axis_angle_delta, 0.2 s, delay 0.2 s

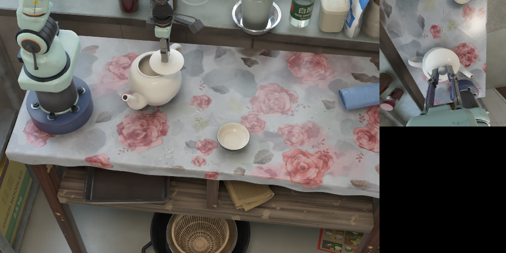R 284 55 198, 0 0 -100, 0 -100 0, 18. Camera 475 -889 1259, -8 57 -82, 99 12 -2

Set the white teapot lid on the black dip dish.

position: 8.9 -5.8 -0.8; rotation: -0.46 -0.77 -0.44 0.2; gripper: 0.0
